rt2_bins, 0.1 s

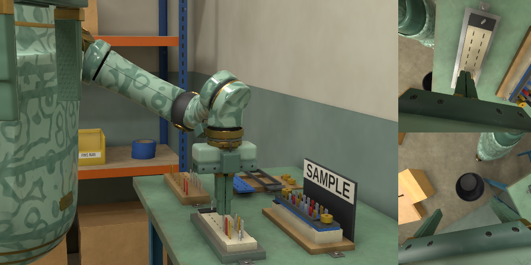R 341 -483 337, 0 0 -100, 0 100 0, 110. L 447 27 73, 0 0 -100, 92 39 0, 0. Base. Camera 528 -878 384, -14 97 -18, 99 14 1

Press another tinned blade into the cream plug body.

0 128 128 128 128 128 128 0 128 128 127 128 128 128 255 128 128 128
